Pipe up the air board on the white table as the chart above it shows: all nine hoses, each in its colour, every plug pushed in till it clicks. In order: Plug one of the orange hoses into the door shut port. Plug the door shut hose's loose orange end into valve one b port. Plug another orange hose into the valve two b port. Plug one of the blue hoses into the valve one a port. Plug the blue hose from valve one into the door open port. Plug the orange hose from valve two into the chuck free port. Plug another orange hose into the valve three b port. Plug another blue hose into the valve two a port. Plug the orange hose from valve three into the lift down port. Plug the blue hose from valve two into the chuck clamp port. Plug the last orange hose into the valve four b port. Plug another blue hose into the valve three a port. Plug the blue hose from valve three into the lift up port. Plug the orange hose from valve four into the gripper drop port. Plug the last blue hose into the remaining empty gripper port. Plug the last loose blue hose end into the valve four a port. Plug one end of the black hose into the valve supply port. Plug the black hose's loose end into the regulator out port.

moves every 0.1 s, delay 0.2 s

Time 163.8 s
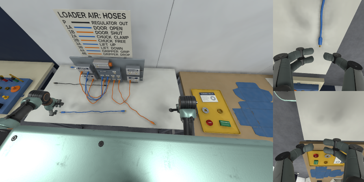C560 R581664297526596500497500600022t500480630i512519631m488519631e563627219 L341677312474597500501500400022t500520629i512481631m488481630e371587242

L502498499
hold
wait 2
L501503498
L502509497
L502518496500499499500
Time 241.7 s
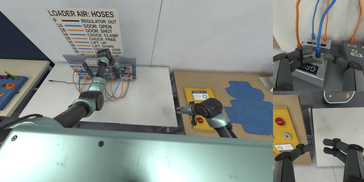C560 R579650298500597524400500503022t500480629i512519630m488519630e609607212 L466652388531593520405530511024t500520629i512480630m488479630e444606297

L464496466500476503500m500503500
L458502462500470504500
L456505461499467505500
L456508461498466505500
L457509462498466505500
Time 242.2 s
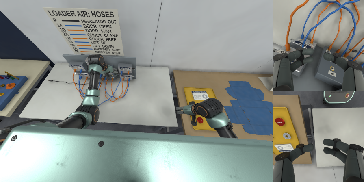C560 R579650298500597524400500503022t500480629i512519630m488519630e609607212 L450649373517594529406525475023t500521629i512481630m488481630e437617283

L456510462498466505500
L456509463497466504500
L456509463496466503500
L455508462496466503500
L456507463496467503500
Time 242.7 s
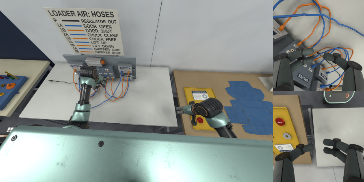C560 R579650298500597524400500503022t500480629i512519630m488519630e609607212 L426654354491596528437516424023t500521629i512481630m488481630e425624264

L456507462495466503500
L455507462495465502500
L455508462495465501500
L456508464495467501500
L456510464495467500500
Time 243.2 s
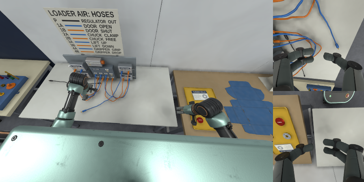C560 R579650299500597524400500503022t500480629i512519630m488519630e609607212 L403658335475596510491508401022t500521629i512481630m488481630e407620253

L461511469496471500500
L468512475497476499500
L481512483498484499500
L491510490499492500500
L497506495499497500500
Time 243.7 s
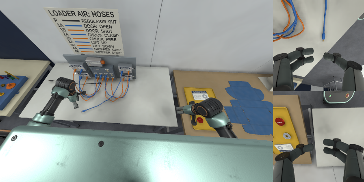C560 R579650299500597524400500503022t500480629i512519630m488519630e609608212 L384665319476596490540500408022t500521629i512481630m488481630e387607247

hold
hold
hold
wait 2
L501499499
L502499499
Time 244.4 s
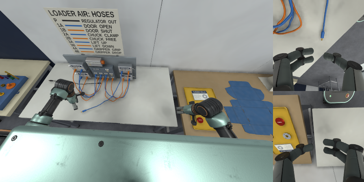C560 R579650299500597524400500503022t500480629i512519630m488519630e609608212 L382667317476596488544499410022t500521629i512481630m488481630e386606246

hold
hold
hold
L502504498
L504511496501501500500
L506521494501502499500
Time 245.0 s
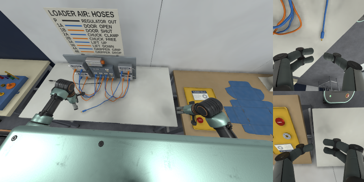C560 R579650299500597524400500503022t500480629i512519630m488519630e609608212 L383667317476596488544499410022t500521629i512481630m488481630e386607246

L507529493501502499500
L507533494
L506534495501501500500
L504532497
L503531497501501500500
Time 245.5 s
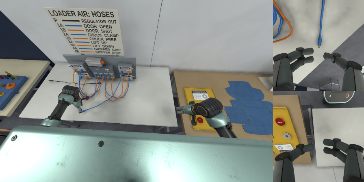C560 R579650299500597524400500503022t500480629i512519630m488519630e609608212 L386681315477597489542500409022t500521629i512481630m488481630e393612243

L502526498
L501521499
L500513500
L500508499
L500503499
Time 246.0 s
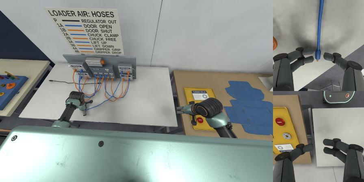C560 R579650299500597524400500503022t500480629i512519630m488519630e609608212 L387695315477597490541500409022t500521629i512481630m488481630e401618243

hold
Li500500501
hold
Lt500496500i500503501m500504500
Lt500495500i500504501m500505500
Li500504501
Lt500496500i500504501m500505500
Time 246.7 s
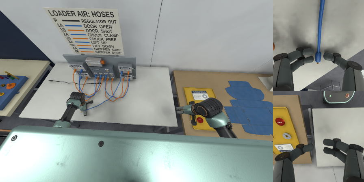C560 R579650299500597524400500503022t500480629i512519630m488519630e609608212 L387696315477597491541501409021t500520629i512482630m488482630e402618244

Lt500497500i500504501m500505500
Lt500497500i500504501m500505500
Lt500502500i500504501m500499500
Li500504501
Lt500497498i500502499m500503498
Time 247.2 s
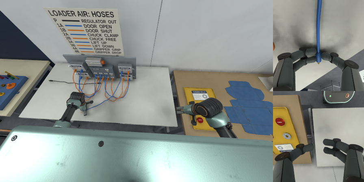C560 R579650299500597524400500503022t500480629i512519630m488519630e609608212 L387696315477597491541501409010t500515630i512488630m488488631e402618244

Lt500489494i500506496m500510495
Lt500482489i500511493m500515492
Lt500482488i500513492m500516491
Lt500482488
L499494499i500514492m500517491
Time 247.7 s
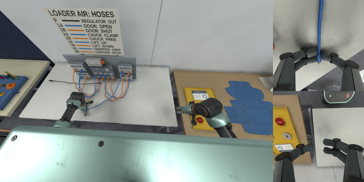C560 R579650299500597524400500503022t500480629i512519630m488519630e609608212 L387696315477597490541501409008t500514629i512490629m488488630e402618244

L500487499500501500500t500482487
L504474499501507500500t500483488i500513492
L511464500502514500500t500485491i500511494m500514493
L519459504502522500500t500486491i500510494
L525459510502529500500t500484490i500512493m500515492
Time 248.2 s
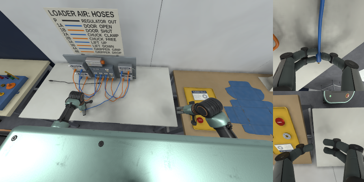C560 R579650299500597524400500503022t500480629i512519630m488519630e609608212 L387691314477597491538501407007t500513629i512490630m488488631e400617242

L530462518502533499500t500482488i500514492m500517491
L532466525501534499500t500481486i500515490m500518489
L532471531500532499500
L533473537500532499500t500480486m500519489
L533477541499531500500
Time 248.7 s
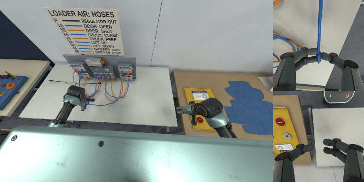C560 R579650299500597524400500503022t500480629i512519630m488519630e609608212 L400671322477597507488504401007t500513630i512491631m488488632e399616240

L532481544498530500500
L531485545498530500500
L530488547498530501500t500481487i500515491m500518489
L529494546498530501500t500483488i500513492m500517490
L528499546499531501500i500514492
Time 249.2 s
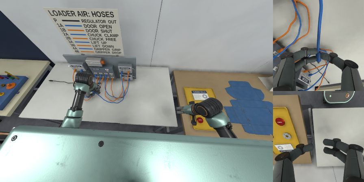C560 R579650299500597524400500503022t500480629i512519630m488519630e609608212 L417660344484598516438503422007t500513630i512490631m488488632e418623258

L527505545500533502500t500481486i500515490m500519489
L525510542500533502500t500480485i500516489m500519488
L522517537500533501500
L518522530501531500500
L513524524501528499500
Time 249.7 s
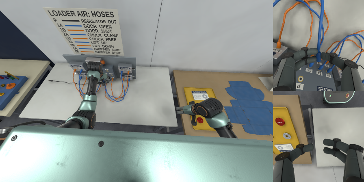C560 R579650298500597524400500503022t500480629i512519630m488519630e609607212 L432661368492598520405498468007t500513630i512491631m488488632e434619278

L509521518501522499500
L504513514501513499500
L502506510
L500501505501501500500t500481486i500515490m500518489
Lt500484489i500512492m500515491
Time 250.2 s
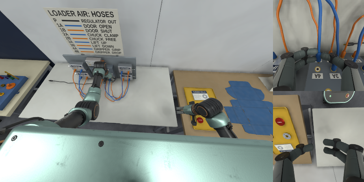C560 R579650298500597524400500503022t500480629i512519630m488519630e609607212 L439672380501598521401499511007t500513630i512491631m488488632e437613288

L499499499t500485490i500511493m500515492
hold
hold
L500498500501500499500
L500496501502500499500
L500495502502500499500
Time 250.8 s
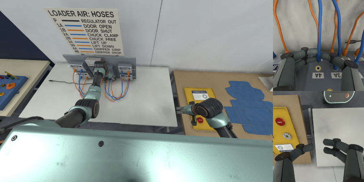C560 R579650298500597524400500503022t500480629i512519630m488519630e609607212 L439673382502598522401499512007t500513630i512491631m488488632e437612290

L500496502502500499500
L500496502502500499500
L501497502
L501497503501500500500
L500498504
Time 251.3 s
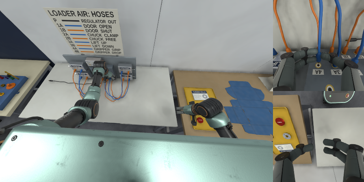C560 R579650298500597524400500503022t500480629i512519630m488519630e609607212 L440671384503597525401500512007t500513630i512491631m488488632e436613289

L500499505
L500499505
L500498505
L500498505
L500498506t500483488i500513491m500516490
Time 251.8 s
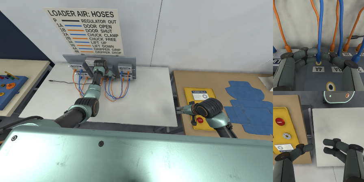C560 R579650298500597524400500503022t500480629i512519630m488519630e609607212 L440671386503597526401500512007t500513630i512491631m488488632e437611291

L500497507t500481487i500514491m500518489
L500497509t500480485i500516489m500519488
L500497509i500516490
L500496510
L500496512
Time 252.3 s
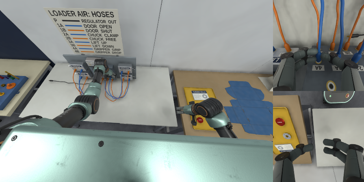C560 R579650299500597524400500503022t500480629i512519630m488519630e609607212 L440671389503597525401500512007t500513630i512491631m488488632e437609295

L501496513
L501495515
hold
hold
hold
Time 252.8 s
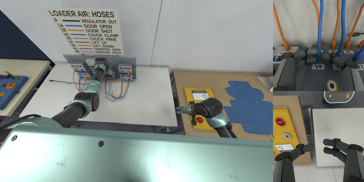C560 R579650299500597524400500503022t500480629i512519630m488519630e609608213 L440671391503597524401500512007t500513630i512491631m488488632e438606298

hold
hold
hold
L500494508t500482487i500514491m500517490
L500494505t500491494i500505495m500508495
L499495504t500503499i500494498m500497498
